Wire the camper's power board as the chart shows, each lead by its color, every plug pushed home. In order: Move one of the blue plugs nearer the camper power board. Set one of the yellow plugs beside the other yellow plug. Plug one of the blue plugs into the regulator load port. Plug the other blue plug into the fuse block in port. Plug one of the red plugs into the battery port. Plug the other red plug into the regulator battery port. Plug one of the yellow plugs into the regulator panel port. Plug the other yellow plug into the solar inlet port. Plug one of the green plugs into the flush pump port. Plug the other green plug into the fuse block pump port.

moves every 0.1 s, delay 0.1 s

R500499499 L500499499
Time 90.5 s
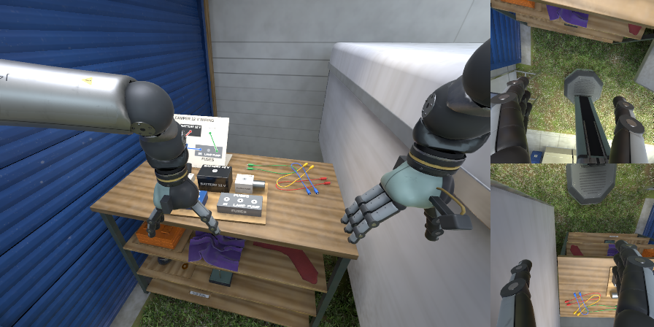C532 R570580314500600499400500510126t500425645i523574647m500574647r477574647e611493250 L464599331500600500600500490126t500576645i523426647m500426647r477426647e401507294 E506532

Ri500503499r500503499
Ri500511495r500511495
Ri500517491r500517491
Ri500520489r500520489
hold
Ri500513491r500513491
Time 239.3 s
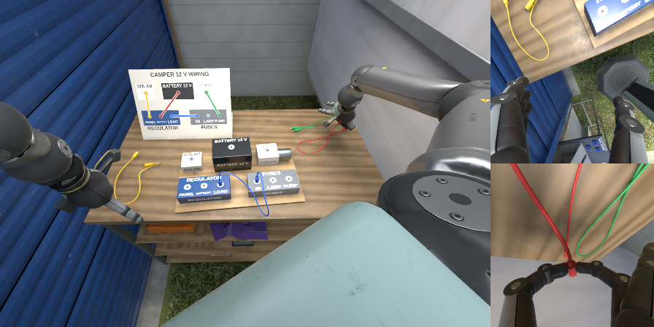C552 R602647422529586542442481579009t500485628i523603629m500512631r477603628e609559327 L417617305491598515589515457126t500576645i523426647m500426647r477426647e386506243 E469552

R456459493506504505500
R455462492507506508500
R452465492508507511500
R450468492509509514500
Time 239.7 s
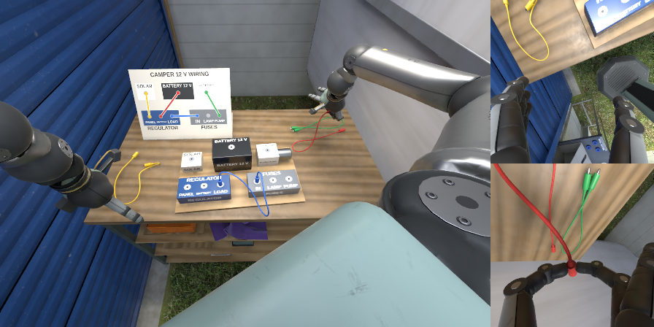C552 R582631419523584549451466581009t500485628i523603629m500512631r477603628e610556326 L417617305491598515589515457126t500576645i523426647m500426647r477426647e386506243 E469552

R448472492509510517500
R447477492509511520500
R445481492509511522500
R444484493509510523500
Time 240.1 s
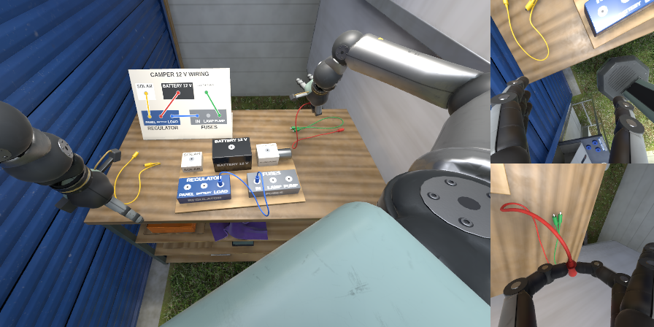C552 R559621416508581558478444580009t500485628i523603629m500512631r477603628e609556327 L417617305491598515589515457126t500576645i523426647m500426647r477426647e386506243 E469552

R445488494509507523500e497499503
R444491495510505523500
R443493496510503523500
R445498495509502522500
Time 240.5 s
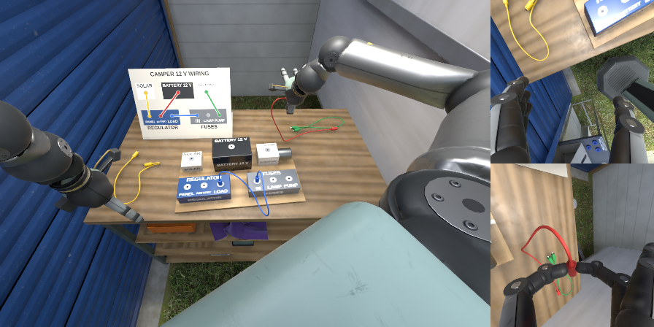C552 R533616415487571569507431572009t500485628i523603629m500512631r477603628e608556329 L417617305491598515589515457126t500576645i523426647m500426647r477426647e386506243 E469552

R450501493509502521500
R452504489508503522500
R459505486506504521500
R465506483504505520500
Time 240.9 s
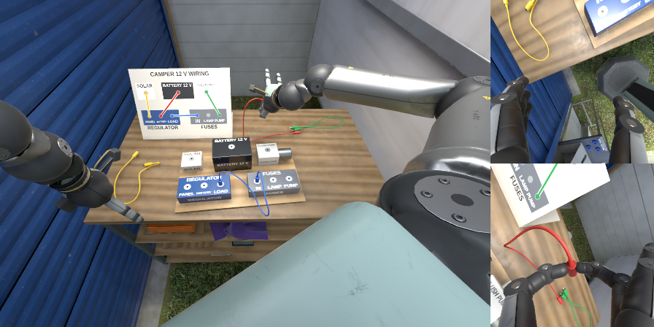C552 R513618411471557577533430564009t500485628i523603629m500512631r477603628e606561330 L417617305491598515589515457126t500576645i523426647m500426647r477426647e386506243 E469552

R470507481503505520500
R474508480502506519500
R477508479500506519500e492512504
R477508479499507519500e490513506
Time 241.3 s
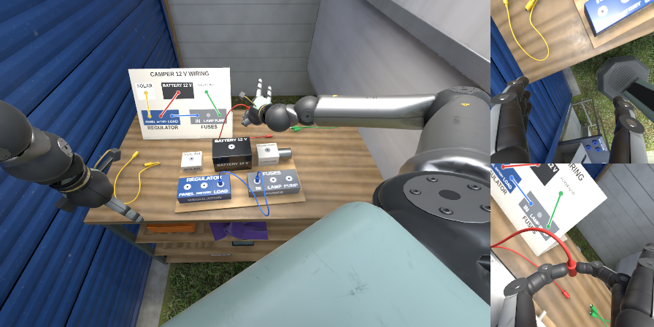C552 R502621404465547581555441559009t500485628i523603629m500512631r477603628e605565331 L417617305491598515589515457126t500576645i523426647m500426647r477426647e386506243 E469552

R477509476497508521500e487518506
R477511473495509523500e485521506
R479511471492511523500
R482510472490511521500
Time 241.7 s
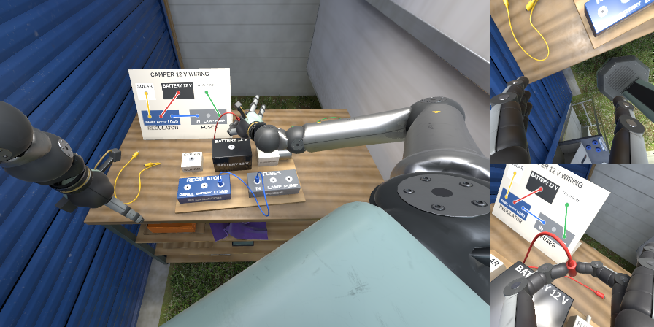C552 R491627392462541583580471552009t500485628i523603629m500512631r477603628e598575333 L417617305491598515589515457126t500576645i523426647m500426647r477426647e387506244 E469552

R486507477491510517500
R490505482493508514500
R493503487495506510500
R495503489496504507500
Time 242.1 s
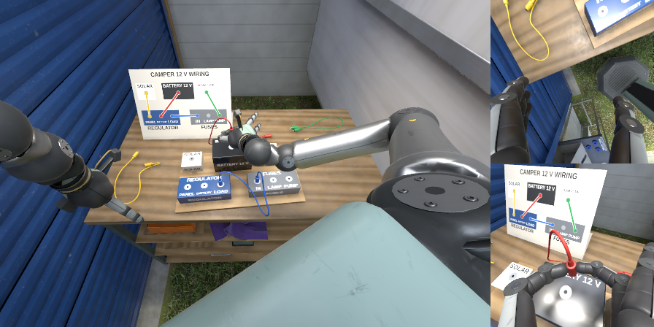C552 R487630384463543582590495543009t500485628i523603629m500512631r477603628e593581334 L417617305491598515589515457126t500576645i523426647m500426647r477426647e387506244 E469552

R497501493498502504500
R498500496499501502500
R499500497
hold
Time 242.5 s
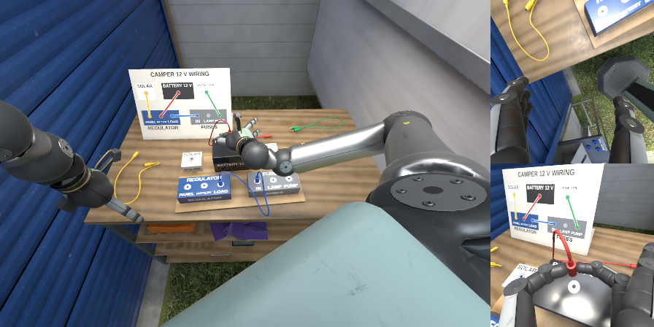C552 R486630382463544582591500541009t500485628i523603629m500512631r477603628e592582335 L417617305491598515589515457126t500576645i523426647m500426647r477426647e387506244 E469552

hold
hold
hold
R501505495499500501500
R502512492498500501500
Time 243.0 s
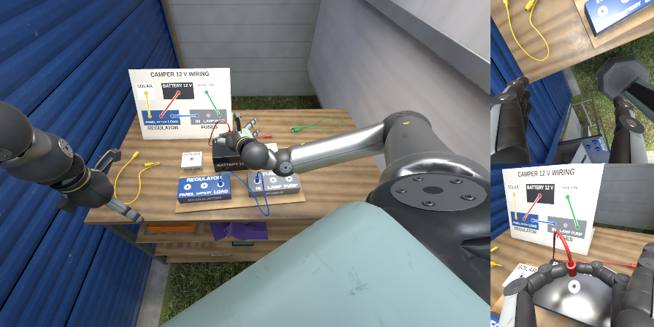C552 R486631382463544582591500541009t500485628i523603629m500512631r477603628e592583334 L417617305491598515589515457126t500576645i523426647m500426647r477426647e387506244 E469552

R502515494e497503501
R501513497
R500510498
R500509497
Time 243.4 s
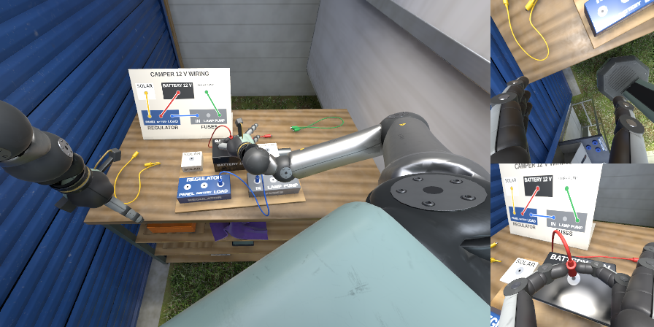C552 R487636381463545581591501541009t500485628i523603629m500512631r477603628e591584335 L417617306491598515589515457126t500576645i523426647m500426647r477426647e387506244 E469552

R500508498
R500507498
R500506498
R500508497
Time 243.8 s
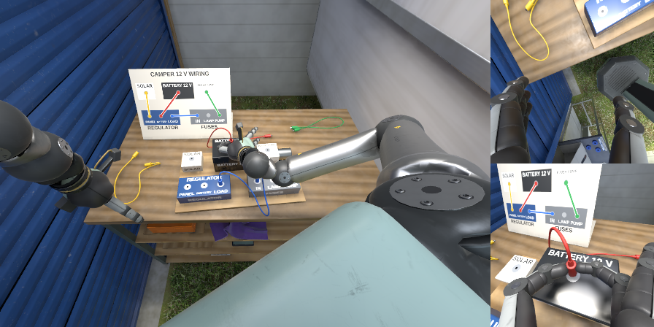C552 R487640381463545581591501541009t500485628i523603629m500512631r477603628e590586334 L417617306491598515589515457126t500576645i523426647m500426647r477426647e387506244 E469552

R500509497
R500511498499500499500
R500512498
R500512498
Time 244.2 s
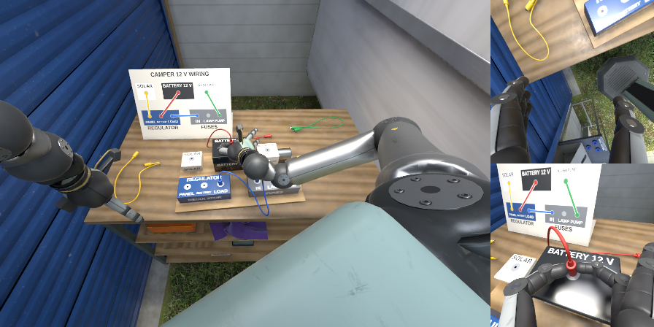C552 R487641381463545581591502541009t500485628i523603629m500512631r477603628e589587335 L417617306491598515589515457126t500576645i523426647m500426647r477426647e386506244 E469552

hold
hold
R500504498500500500500t500511494m500481488r500501499
R500499498t500504498m500492496
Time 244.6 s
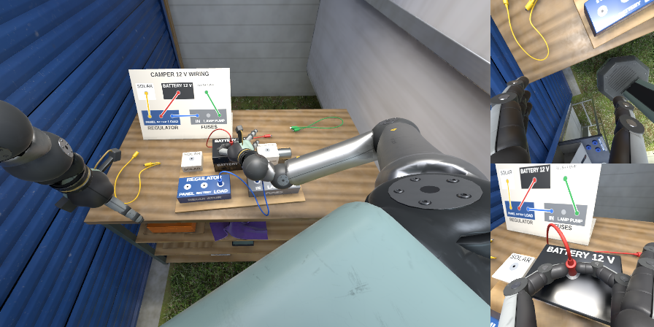C552 R487643381463545581591502541009t500485628i523603629m500512631r477603628e589587335 L417617306491598515589515457126t500576645i523426647m500426647r477426647e386506244 E469552

Rt500499500m500499500r500499500
R500498497m500501500
R503495491t500499500
R506490485500500501500t500499500m500501500r500502498e502496500
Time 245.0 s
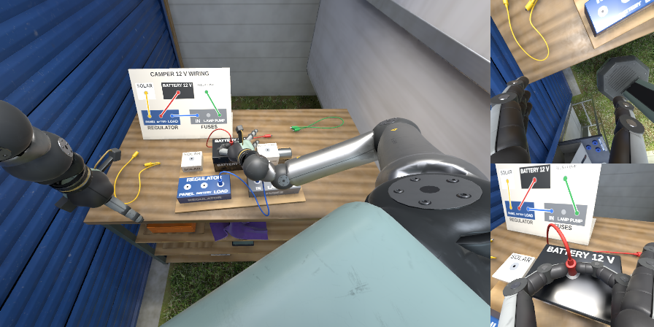C552 R487642380463545581591502541011t500484628i523603629m500513631r477600631e590587334 L417617306491598515589515457126t500576645i523426647m500426647r477426647e387506243 E469552

R513480481500500503500t500497500m500504500e510490498
R519470482501499504500t500494501m500507500
R521461491503499503500t500495501
R518456506506499499500
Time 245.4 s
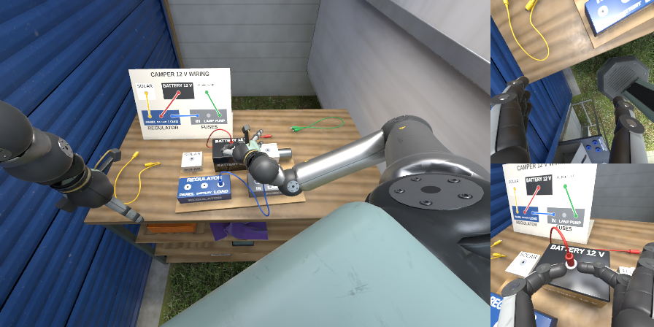C552 R494632373460543581591505542018t500481628i523603629m500517631r477600632e598581331 L417617305491598515589515457126t500576645i523426647m500426647r477426647e387506244 E469552

R508460524509501492500
R499465538513503485500
R494473544513504480500r500503498e480496516
R494477545511505477500e477495518
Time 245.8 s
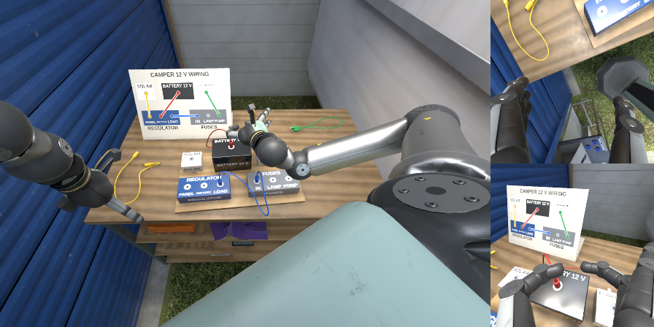C552 R496616386468535588591485539023t500479629i523603629m500519631r477600631e596576334 L417617306491598515589515457126t500576645i523426647m500426647r477426647e386506244 E469552

R496482543509505476500e479498515
R497490538506505476500
R499497534503506476500
R499503530500507476500
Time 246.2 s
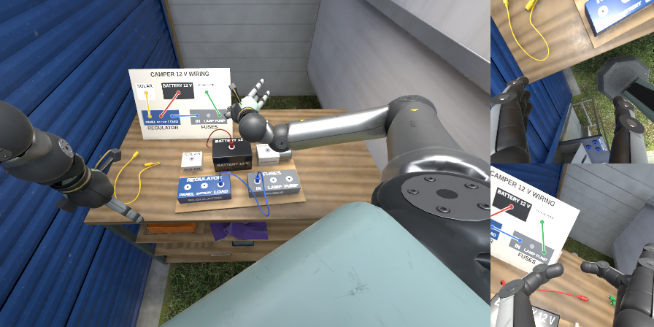C552 R495610403485533593583453530023t500479629i523603629m500519631r477602629e590575338 L417617305491598515589515457126t500576645i523426647m500426647r477426647e387506243 E469552

R500507529497506476500
R502511527495505477500
R506515525493505477500
R508516523490504477500
